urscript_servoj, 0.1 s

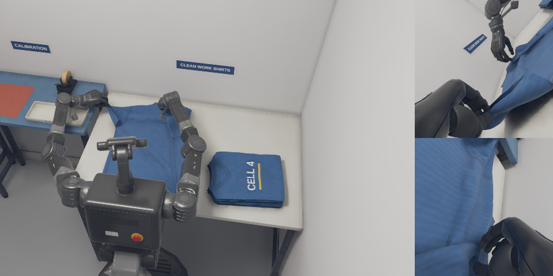R joints 92 1 -65 37 62 -61 -41, 750 -22 855, 34 -31 -89, 44 89 -14, 22, tips 15 28 124, 21 65 125, 4 65 125, -13 66 121, -28 68 110. L joints 75 39 -35 44 114 -68 -86, 711 321 886, 46 -37 -81, -31 79 -53, 0, tips 17 -47 121, 21 -59 126, 4 -54 124, -12 -51 122, -28 -53 109. Torso joints 178. Base. Camera -762 -369 2444, 65 6 -76, 13 -99 4
servoj([1.6131, 0.0125, -1.1356, 0.6460, 1.0840, -1.0662, -0.7095]) # right
rq_move(196) # right
set_thumb([0.015, 0.028, 0.124]) # right
set_index([0.021, 0.065, 0.125]) # right
set_middle([0.004, 0.065, 0.125]) # right
set_ring([-0.013, 0.066, 0.121]) # right
set_little([-0.028, 0.068, 0.110]) # right
servoj([1.3139, 0.6824, -0.6167, 0.7610, 1.9823, -1.1896, -1.4982]) # left
rq_move(255) # left
set_thumb([0.017, -0.047, 0.121]) # left
set_index([0.021, -0.059, 0.126]) # left
set_middle([0.004, -0.054, 0.124]) # left
set_ring([-0.012, -0.051, 0.122]) # left
set_little([-0.028, -0.053, 0.109]) # left
set_torso([0.178])
set_base([0.000, 0.000, 0.0000])

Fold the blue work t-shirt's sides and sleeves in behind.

servoj([1.6047, 0.0943, -1.0869, 0.7628, 1.1394, -1.0724, -0.7316]) # right
rq_move(175) # right
set_thumb([0.015, 0.025, 0.124]) # right
set_index([0.021, 0.069, 0.125]) # right
set_middle([0.004, 0.068, 0.125]) # right
set_ring([-0.013, 0.069, 0.121]) # right
set_little([-0.028, 0.072, 0.110]) # right
servoj([1.3140, 0.6828, -0.6164, 0.7610, 1.9828, -1.1895, -1.4992]) # left
set_thumb([0.018, -0.068, 0.110]) # left
set_index([0.020, -0.040, 0.118]) # left
set_middle([0.004, -0.049, 0.121]) # left
set_base([0.000, 0.000, 0.0001])
